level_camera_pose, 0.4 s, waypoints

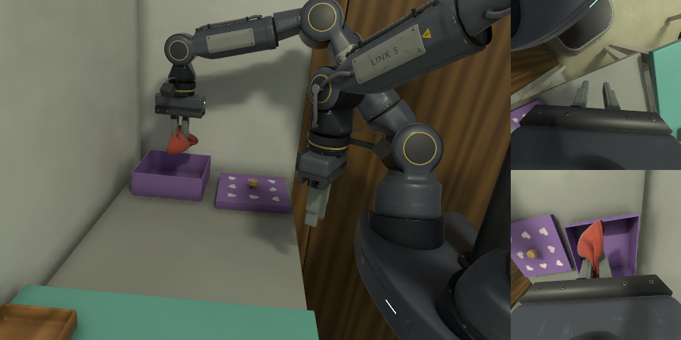R -157 318 933, 0 100 0, -100 0 8, 10. L 137 322 620, 0 100 0, -49 0 -87, 26. Base. Camera 445, 4 37 93, 100 -10 0
R461579483500600500400500508010 L534580405500600500451500413026 B500500500

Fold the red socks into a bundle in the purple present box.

R456585491500600500400500502005 L534581405
